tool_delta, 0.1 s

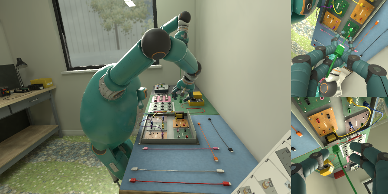R 181 283 876, -13 79 60, -91 -34 25, 36, tips 0 -27 146, 12 26 146, -12 26 147. L 193 59 955, -21 93 -29, 91 29 29, 0, tips 0 10 145, 12 -13 148, -12 -1 144. Base. Camera 501, -2 28 96, 100 8 0

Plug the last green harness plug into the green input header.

R500500500500500500501t500500500i500500500m500500500 L500500500t500491496i500513495m500500499 B500500500
